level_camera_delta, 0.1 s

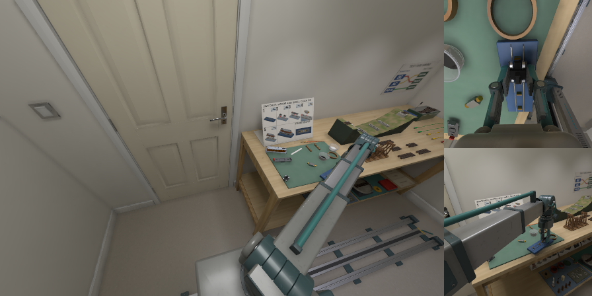R 711 715 553, -1 100 3, 46 3 -89, 26. Base. Camera 756, 0 70 72, 100 0 0

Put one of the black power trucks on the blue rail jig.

R500501500500500500513 B500500500
